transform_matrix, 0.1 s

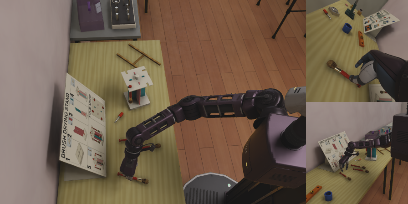R 529 42 68, -1 -1 -100, 11 99 -1, 15, tips 13 20 104, 13 59 106, 5 37 62, -8 34 55, -18 32 50. Base. Camera 440 399 1240, 4 -53 -84, -99 -16 5
matrix: -0.994 0.107 -0.013 0.529 0.107 0.994 -0.006 0.042 0.012 -0.007 -1.000 0.068; gripper: 0.015; thumb: 0.013 0.020 0.104; index: 0.013 0.059 0.106; middle: 0.005 0.037 0.062; ring: -0.008 0.034 0.055; little: -0.018 0.032 0.050
base: 0.000 0.000 0.000

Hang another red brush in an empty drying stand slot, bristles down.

matrix: -0.995 0.093 -0.032 0.528 0.093 0.996 0.000 0.044 0.032 -0.003 -0.999 0.066; middle: 0.006 0.037 0.062; little: -0.018 0.032 0.049
